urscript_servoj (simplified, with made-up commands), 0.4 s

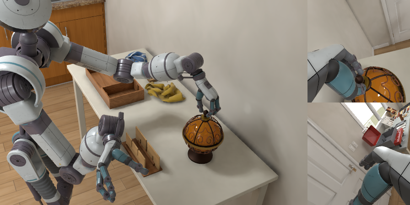R joints 30 -1 22 133 -63 -81 101, 490 -587 479, 69 -68 -25, -70 -72 0, 119, tips 21 -14 152, 30 130 154, 6 130 155. L joints 64 17 -36 80 48 -81 -3, 832 33 300, 0 -1 -100, -78 63 0, 25, tips 23 -36 153, 34 -81 154, 8 -82 154. Torso joints 562. Base. Camera 558 -1369 1379, 1 80 -59, 100 1 2
right: servoj([0.5211, -0.0154, 0.3836, 2.3284, -1.1062, -1.4189, 1.7656])
right: rq_move(0)
right: set_thumb([0.021, -0.014, 0.152])
right: set_index([0.030, 0.130, 0.154])
right: set_middle([0.006, 0.130, 0.155])
left: servoj([1.1238, 0.2976, -0.6305, 1.3906, 0.8321, -1.4089, -0.0588])
left: rq_move(201)
left: set_thumb([0.023, -0.036, 0.153])
left: set_index([0.034, -0.081, 0.154])
left: set_middle([0.008, -0.082, 0.154])
set_torso([0.562])
set_base([0.000, 0.000, 0.0000])

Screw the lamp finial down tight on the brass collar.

left: servoj([1.1001, 0.1989, -0.6789, 1.4757, 0.2660, -1.6671, 0.7831])
left: rq_move(199)
left: set_thumb([0.021, -0.037, 0.154])
left: set_index([0.034, -0.083, 0.155])
left: set_middle([0.009, -0.079, 0.155])
set_base([0.000, 0.000, 0.0002])
